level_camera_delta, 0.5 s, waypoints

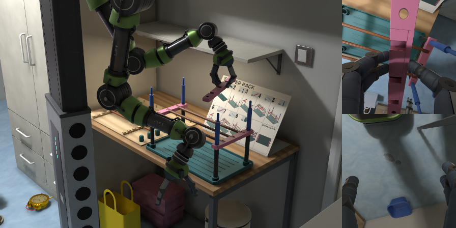R 19 928 1406, 0 100 0, 89 0 45, 126, tips 0 -75 146, 12 74 147, -12 74 147. L 223 641 1835, 6 100 6, 82 -1 -58, 24, tips 0 21 145, 12 -21 146, -12 -21 147. Base. Camera 1007, 0 39 92, 100 0 0

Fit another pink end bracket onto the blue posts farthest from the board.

R500500500501500500500 L536520416494525507485t500482493i500514495m500516494 B500500500
